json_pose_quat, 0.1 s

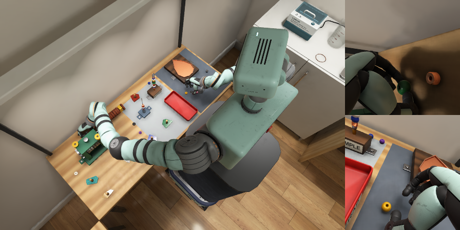R 343 -124 852, 8 36 -93, 97 -22 0, 17, tips 14 19 90, 14 60 91, 6 37 62. L 532 442 821, -34 23 -91, -55 -83 0, 8, tips 14 -24 90, 15 -52 92, 6 -37 59. Base. Camera -21 432 1970, 26 -31 -91, -71 -70 3
{"right": {"position": [0.343, -0.124, 0.852], "rotation": [0.119, -0.768, -0.612, -0.147], "gripper": 0.017, "thumb": [0.014, 0.019, 0.090], "index": [0.014, 0.060, 0.091], "middle": [0.006, 0.037, 0.062]}, "left": {"position": [0.532, 0.442, 0.821], "rotation": [0.061, -0.937, 0.282, 0.198], "gripper": 0.008, "thumb": [0.014, -0.024, 0.090], "index": [0.015, -0.052, 0.092], "middle": [0.006, -0.037, 0.059]}, "base": [0.000, 0.000, 0.000]}

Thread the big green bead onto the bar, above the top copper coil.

{"right": {"thumb": [0.013, 0.019, 0.090], "middle": [0.006, 0.037, 0.061]}, "left": {"position": [0.532, 0.441, 0.825], "gripper": 0.007, "index": [0.015, -0.051, 0.091]}}
